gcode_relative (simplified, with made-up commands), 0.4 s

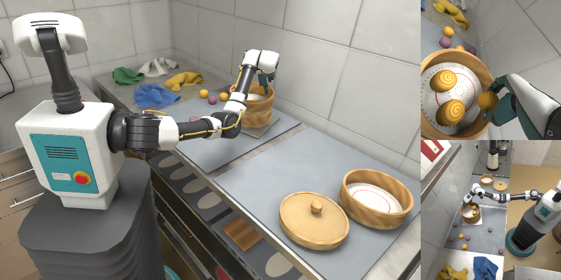R 584 -588 196, 16 -23 -96, 98 13 13, 38, tips 15 20 124, 24 73 125, 7 73 125, -10 41 59, -22 41 53. Base. Camera -637 -423 759, 81 6 -58, 8 -100 1

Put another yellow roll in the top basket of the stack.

G91 G1 X-0.6 Y0.0 Z-39.4 A0.0 B0.0 C0.0 S22.9
